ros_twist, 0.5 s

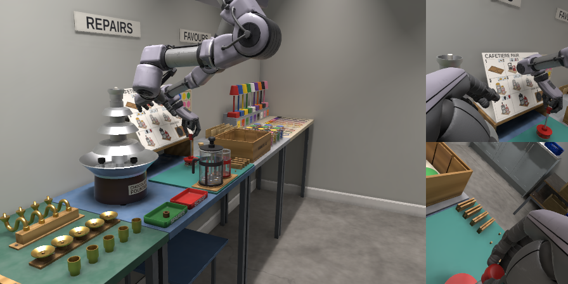R 346 -362 171, 1 -3 -100, -96 -26 0, 15, tips 15 32 124, 22 61 125, 5 62 124, -12 43 56, -28 40 51. L 200 82 361, -6 -73 -68, -92 31 -25, 96, tips 15 10 124, 26 -103 125, 5 -104 125, -16 -104 121, -39 -101 104. Base. Camera -454 1042 513, 43 -88 -23, -90 -44 1

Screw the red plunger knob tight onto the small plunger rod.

right_twist: {linear: {x: 0.001, y: 0.001, z: 0.002}, angular: {x: 0.00, y: 0.01, z: -0.04}}
right_gripper: {position: 0.019}
right_thumb: {thumb_x: -0.012, thumb_y: -0.075, thumb_z: 0.032}
right_index: {index_x: 0.002, index_y: 0.042, index_z: 0.015}
right_middle: {middle_x: 0.000, middle_y: 0.038, middle_z: 0.017}
right_ring: {ring_x: 0.000, ring_y: 0.000, ring_z: 0.000}
right_little: {little_x: 0.000, little_y: 0.000, little_z: 0.000}
left_twist: {linear: {x: 0.000, y: 0.000, z: 0.000}, angular: {x: 0.00, y: 0.00, z: 0.00}}
left_gripper: {position: 0.096}
left_thumb: {thumb_x: 0.000, thumb_y: 0.000, thumb_z: 0.000}
left_index: {index_x: 0.000, index_y: 0.000, index_z: 0.000}
left_middle: {middle_x: 0.000, middle_y: 0.000, middle_z: 0.000}
left_ring: {ring_x: 0.000, ring_y: 0.000, ring_z: 0.000}
left_little: {little_x: 0.000, little_y: 0.000, little_z: 0.000}
cmd_vel: {linear: {x: 0.000, y: 0.000}, angular: {z: 0.000}}
